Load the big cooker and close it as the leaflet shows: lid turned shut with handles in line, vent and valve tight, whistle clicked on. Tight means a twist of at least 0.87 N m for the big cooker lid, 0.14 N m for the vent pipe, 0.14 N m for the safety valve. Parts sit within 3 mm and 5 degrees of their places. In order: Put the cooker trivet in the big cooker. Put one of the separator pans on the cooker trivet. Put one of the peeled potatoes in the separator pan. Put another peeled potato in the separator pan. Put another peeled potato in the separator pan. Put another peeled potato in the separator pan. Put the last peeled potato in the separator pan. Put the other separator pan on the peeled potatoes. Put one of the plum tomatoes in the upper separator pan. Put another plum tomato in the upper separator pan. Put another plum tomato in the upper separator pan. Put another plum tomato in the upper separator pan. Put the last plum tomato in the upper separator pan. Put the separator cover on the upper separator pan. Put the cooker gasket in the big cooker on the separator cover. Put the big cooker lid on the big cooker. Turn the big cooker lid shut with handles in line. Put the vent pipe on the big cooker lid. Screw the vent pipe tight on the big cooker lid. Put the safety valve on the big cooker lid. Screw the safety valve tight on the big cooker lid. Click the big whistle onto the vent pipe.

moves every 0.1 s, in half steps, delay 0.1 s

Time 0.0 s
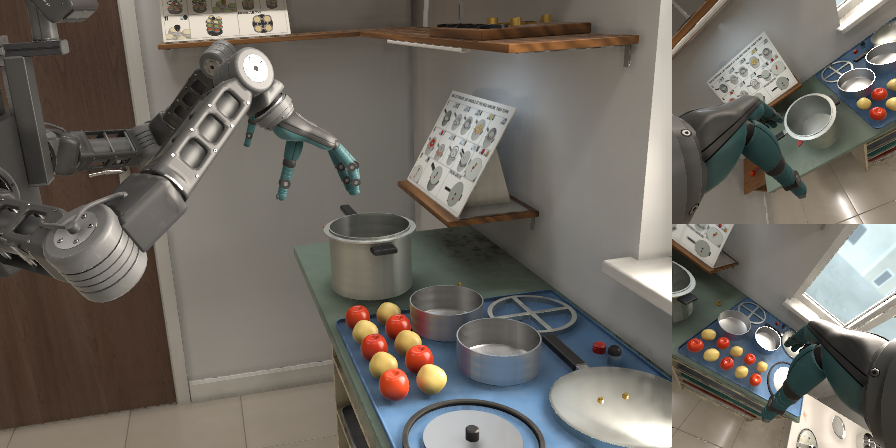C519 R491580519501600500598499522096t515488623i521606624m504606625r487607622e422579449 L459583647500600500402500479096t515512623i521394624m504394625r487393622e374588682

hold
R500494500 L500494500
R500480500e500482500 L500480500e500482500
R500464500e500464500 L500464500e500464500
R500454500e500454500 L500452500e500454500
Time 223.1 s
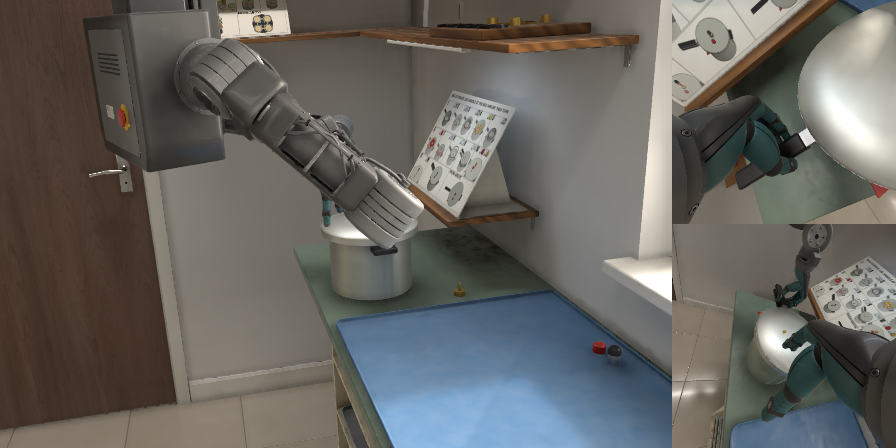C519 R496619612500600500531500595096t515488623i524601626m506606625r490540566e517586503 L507642688465593492409464479027t515480624i521438626m504437626r488440621e413572697

R554506511t500517502i500491500m500488500 Lt500495499i500504499m500503499r500500501
R581508516t500516501m500488500 Lt500501500i500499500m500499500r500499500
R597510521t500511500m500488500 L495498498t500503500i500497500m500497500r500496500
R604512522t500509500i500494499m500488500 L495476498t500505500i500495500m500495500r500494500
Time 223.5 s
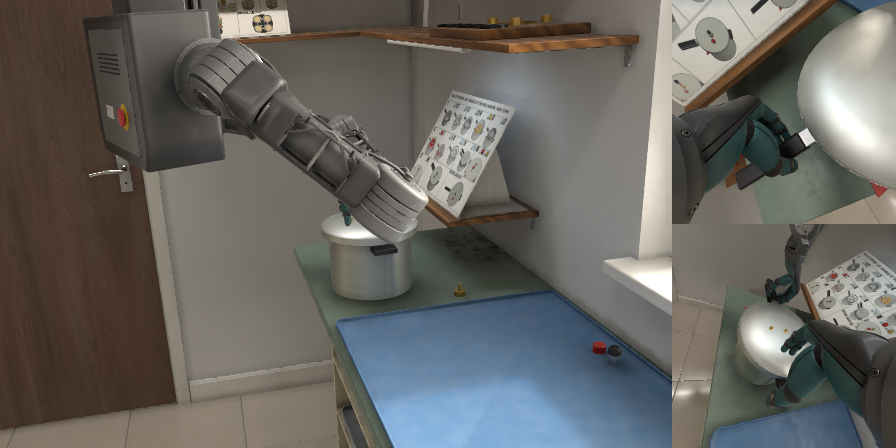C519 R512621616500600499531501595071t515506625i523592626m506593625r490540566e520582503 L506642688464593492409463479032t515482624i522435626m504435626r488438621e413572697

R605512523502500499500i500491499m500489500 L496450500500500500500t500515500i500479499m500481499r500477500
R605512523t500504500i500491500m500495500 L489432518502504492500t500510500i499478499m500480499r500480500
R605510523i500496500m500497500 L480428534502510483500t500504500i499487499m500486499r500485500
R604512522t500502500m500498500r500500499e519484526 L465442556502512476500m500496500
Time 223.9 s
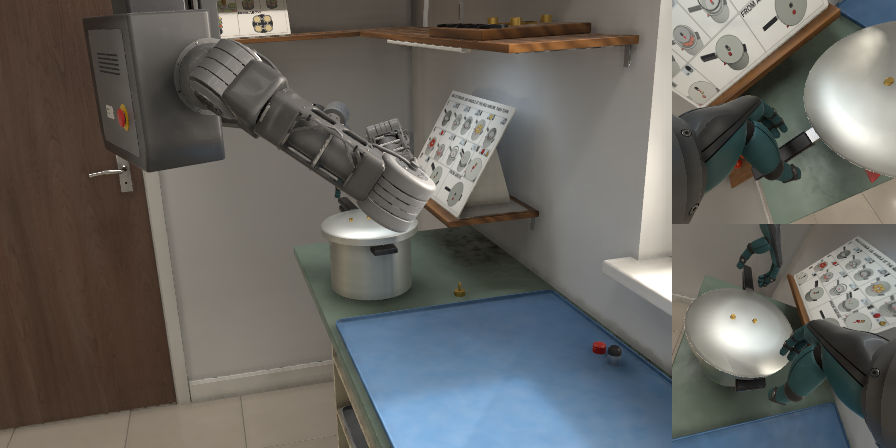C519 R535624620500600499531501595056t515512625i523582626m506583625r490540566e523579506 L504629691470595494407469482063t515493624i521414625m504415625r488417621e406567701

R601516521t500510499i500496500m500494499r500500497e517486530 L457460570504514470500t500498500i500502500
R593526519t500503500i500498500m500498500r500500499e510494534 L454472577505516468500
R581540516t500498500i501500500m500501500r500500501e504502535 L456478576503516469500m500501500
R565560514i500501500e498510533 L464484562502512476500
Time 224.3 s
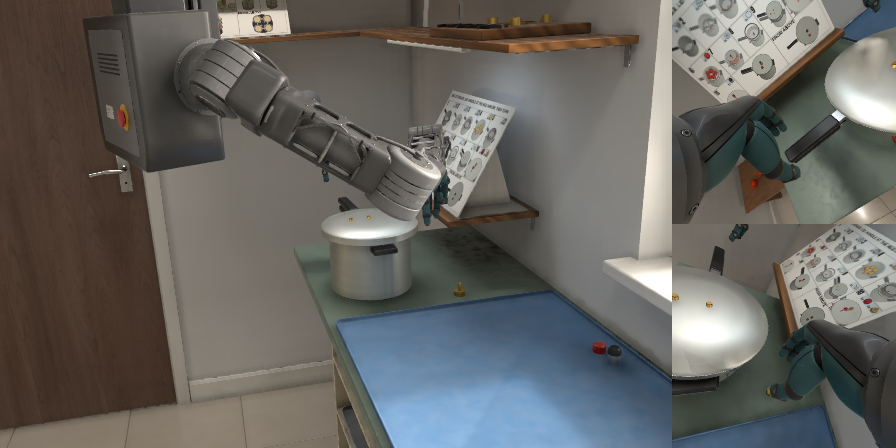C519 R553628624500600499531501595047t515517624i523580626m506579625r490540565e526578512 L497623705489599499401489491061t515491624i521415625m504415625r488415622e391562705

R552578510t500496500i500501500 L474488543502508483500
R538594506 L487494521501504490500
R531602506502500499500
R528604505 L500500500
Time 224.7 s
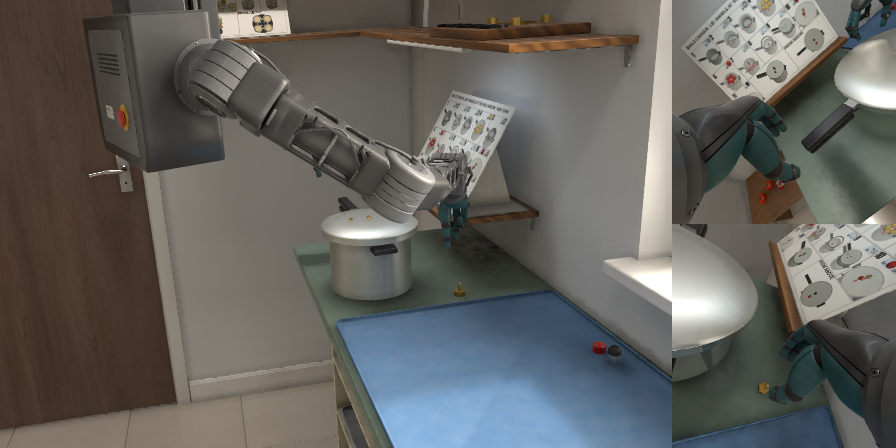C519 R564649627499600500531501595054t515512624i524581626m506581625r490540566e523582522 L492621713500600500400500496060t515491624i521416625m504416625r488415622e380558705

R528598505 L500500500
R521580504
R514556504
R507528501
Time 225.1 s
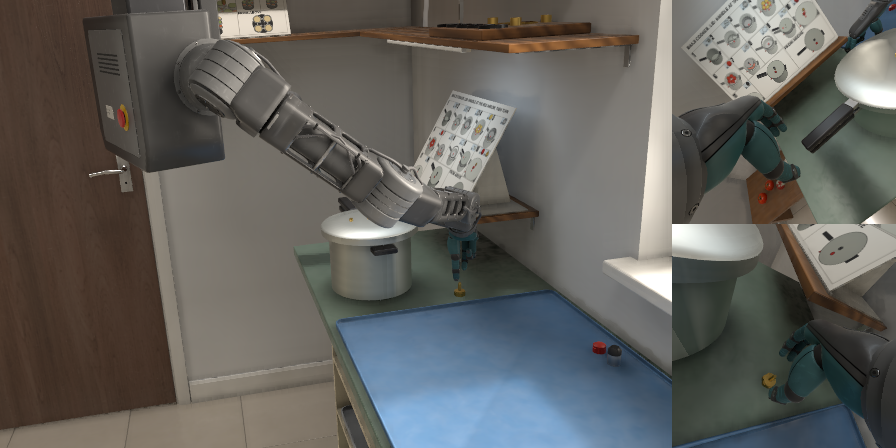C519 R568665628499600500531500595054t515512624i524581626m506581625r490540566e520586530 L492621713500600500400500496060t515491624i521416625m504416625r488415621e380558705

R502510499
hold
hold
R501520502t500506500i500495500m500495500
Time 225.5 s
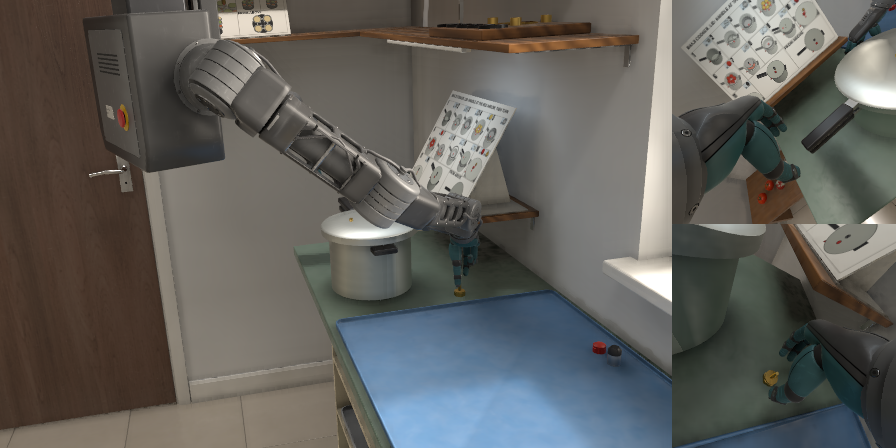C519 R569667628500600500531500595054t515512624i524581626m506581625r490540566e519587532 L492621713500600500400500496060t515491624i521416625m504416625r488415622e380558705

R502540499
R500544500i500495500m500495500
R500538500t500504500i500494500m500495500
R500522500t500504500m500496500
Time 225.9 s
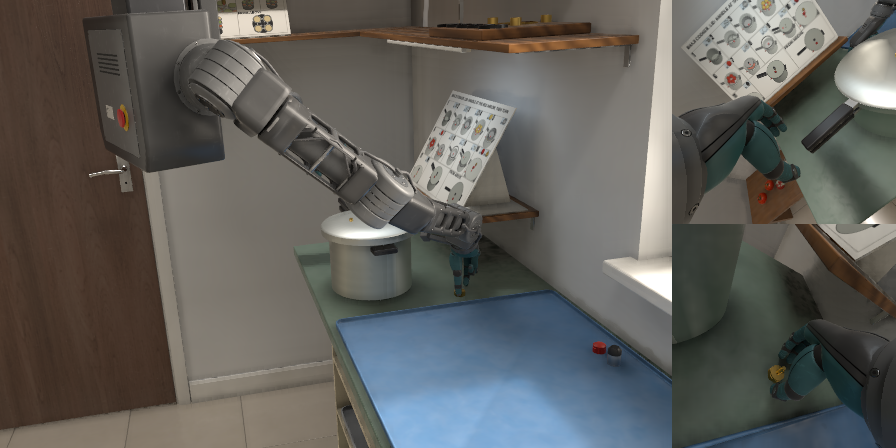C519 R569675628500600500531500595043t515518624i524576626m506576625r490540566e517588537 L492621713500600500400500496060t515491624i521416625m504416625r488415622e380558705

R500508500t500504499i500497499m500498499
R500500500t501514497i499493498m500493498r500500498
Rt500503500i500498500m500498500r500500499
R500500500500502500500t500507499i500496500m500496500r500500497
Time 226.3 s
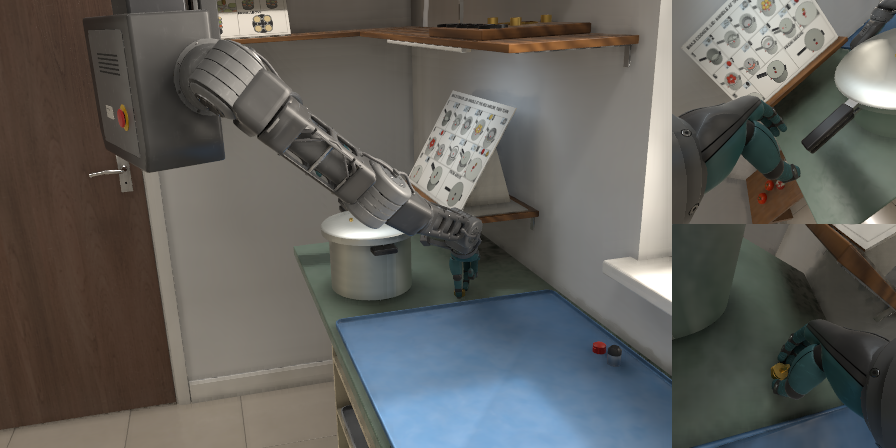C519 R569676628500600500531500595027t516527623i523568624m506570624r490540565e516589539 L492621713500600500400500496060t515491624i521416625m504416625r488415622e380558705

Rt501509498i500494499m500495499r500500497
Rt501513496i499491498m500493498
Rt501511497i499491498m500494498r500500497
Rt501511497i499491498m500495499
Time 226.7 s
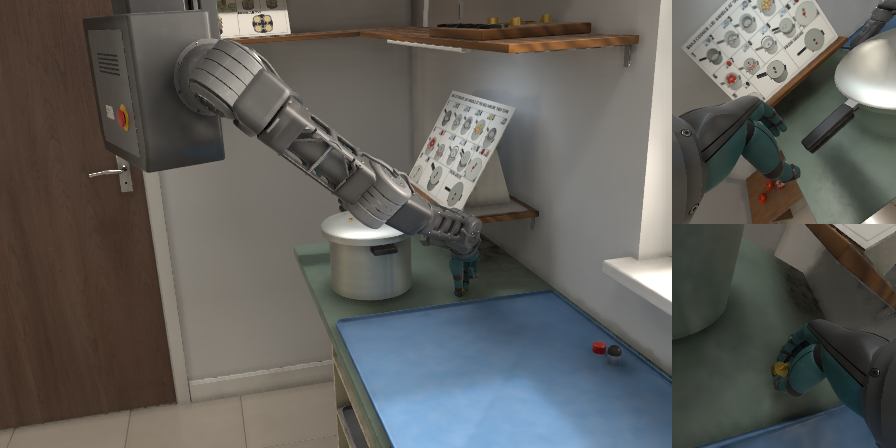C519 R569676628500600500532500595020t515531623i523567625m506565624r490540562e516589539 L492621713500600500400500496060t515491624i521416625m504416625r488415622e380558705

Ri499491498r500501497
Rt501509498i499492499m500497500r500501497
Rt501507499i499494499m500499500
Rr500501498
